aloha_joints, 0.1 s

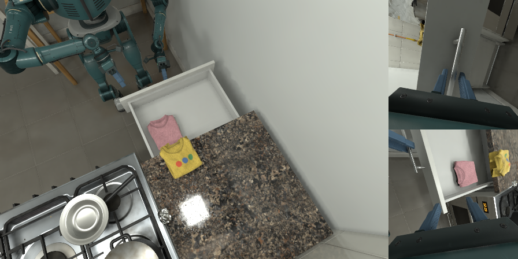R joints 93 23 -97 115 -127 74 5, 474 9 214, 57 21 -80, 81 -1 58, 60. L joints -18 35 -20 114 -34 -21 -25, 446 229 36, 94 -18 -29, -30 1 -95, 27. Torso joints 370. Base. Camera 1135 51 1124, -30 17 -94, 44 90 2
[-0.314, 0.615, -0.342, 1.988, -0.599, -0.364, -0.428, 0.24, 1.615, 0.403, -1.688, 2.002, -2.217, 1.291, 0.095, 0.55, 0.370, 0.000, 0.000, 0.000]

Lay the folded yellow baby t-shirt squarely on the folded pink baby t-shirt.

[-0.312, 0.617, -0.345, 1.989, -0.598, -0.367, -0.430, 0.28, 1.615, 0.404, -1.688, 2.002, -2.217, 1.291, 0.095, 0.55, 0.370, 0.000, 0.000, 0.000]
